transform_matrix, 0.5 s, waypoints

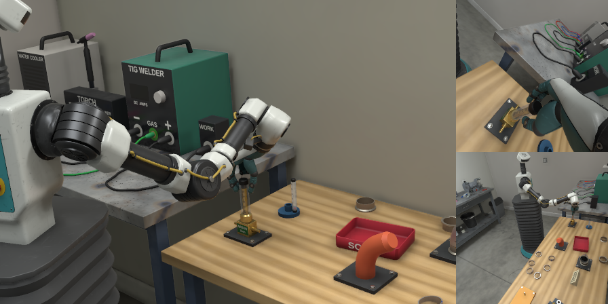R 548 -322 153, 0 -1 -100, 24 97 -1, 29, tips 16 25 124, 24 69 126, 6 69 125, -10 41 61, -22 41 54. Base. Camera -1141 -977 916, 87 36 -34, 35 -93 -8
matrix: -0.971 0.241 -0.002 0.548 0.241 0.971 -0.008 -0.322 0.000 -0.008 -1.000 0.153; gripper: 0.029; thumb: 0.016 0.025 0.124; index: 0.024 0.069 0.126; middle: 0.006 0.069 0.125; ring: -0.010 0.041 0.061; little: -0.022 0.041 0.054
base: 0.000 0.000 0.000

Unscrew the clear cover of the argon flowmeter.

matrix: -0.262 0.965 -0.008 0.549 0.965 0.262 -0.002 -0.320 0.001 -0.008 -1.000 0.154; thumb: 0.015 0.025 0.124; ring: -0.010 0.040 0.065; little: -0.022 0.040 0.059
